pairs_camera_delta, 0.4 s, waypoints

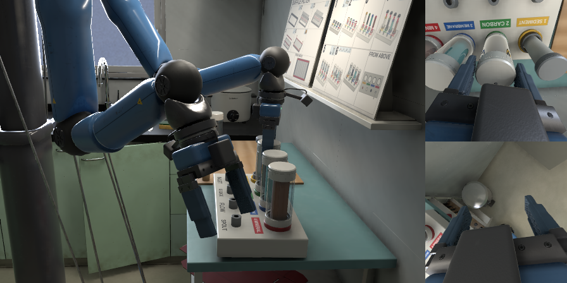R 23 118 604, 35 94 -3, -63 21 -75, 94. L 148 16 1019, -2 96 28, 22 -27 94, 67. Base. Camera 486, 2 -96 -28

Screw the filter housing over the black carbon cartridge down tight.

L: position x=+0 y=+0 z=+0 rotation rx=+0.9 ry=-38.6 rz=-11.5 | base forward=+0 left=+0 turn_left=+0.0
